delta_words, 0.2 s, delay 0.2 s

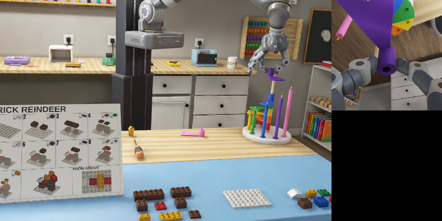R 491 249 1554, 10 94 34, -96 1 27, 20, tips 0 -23 175, 30 95 176, 0 20 177, -30 97 176. Base. Camera 1311, 1 29 96, 100 -5 0

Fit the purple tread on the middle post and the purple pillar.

R right 32 up 10 away 38 ccw 11 close 15t500518493m500472488r500500500 B500500500
